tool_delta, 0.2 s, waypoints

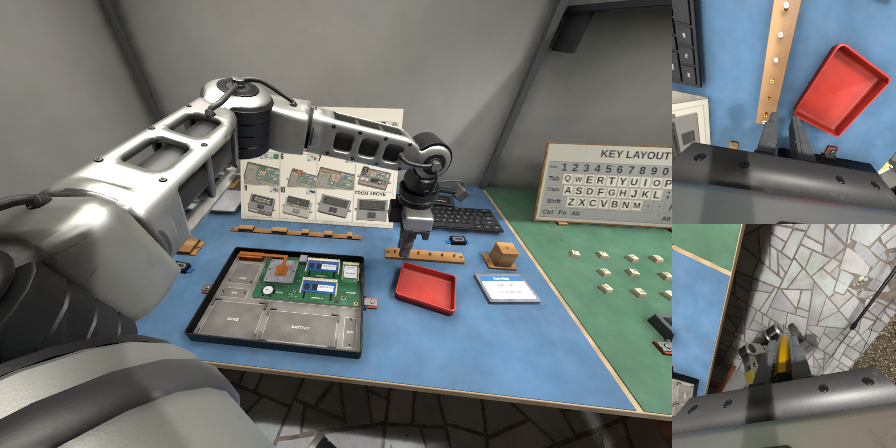R 381 229 -54, 0 100 0, 52 0 -86, 16. L 147 373 380, -1 100 0, -10 0 -99, 16. Base. Head 36 39. Camera 424, 0 63 78, 100 0 0

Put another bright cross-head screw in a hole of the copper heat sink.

R500500500500500500484 L543483501501500500500 B500500500
